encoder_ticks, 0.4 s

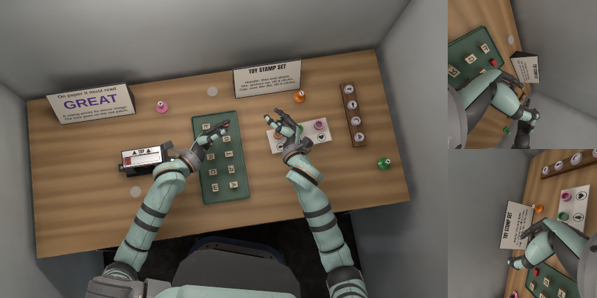R joints 20 9 -24 101 22 -55 153, 544 -21 964, 58 81 0, 56 -41 -72, 31, tips 13 9 104, 13 70 106, 5 37 63. L joints 3 13 -14 111 54 -38 134, 487 98 978, 58 -73 37, -56 -2 83, 38, tips 13 -4 105, 13 -74 105, 5 -37 63. Torso joints 313. Base. Camera 163 25 2205, 21 5 -98, 17 -99 -2
2273,2146,1770,3198,2297,1423,3784,31,13,9,104,13,70,106,5,37,63,2078,2193,1892,3310,2663,1613,3567,38,13,-4,105,13,-74,105,5,-37,63,313,0,0,2048

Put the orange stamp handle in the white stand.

2328,2181,1760,3151,2274,1332,3738,29,13,10,104,13,69,106,5,37,62,2078,2193,1893,3311,2663,1613,3567,39,13,-4,104,13,-74,105,5,-36,63,313,0,0,2048
